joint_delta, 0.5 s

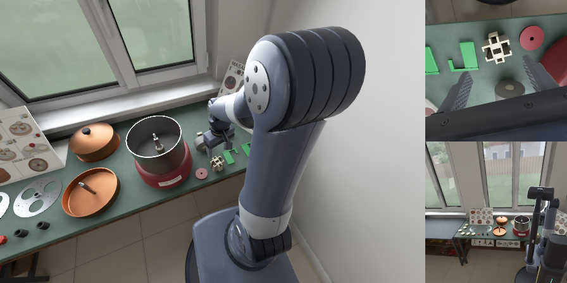R joints -3 20 111 1 50 -18, 391 17 145, 0 1 -100, -35 94 1, 76. Torso joints 421. Base. Camera 13 136 719, 59 -15 -79, -24 -97 0

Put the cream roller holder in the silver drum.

R500587531498379509500 B500500500
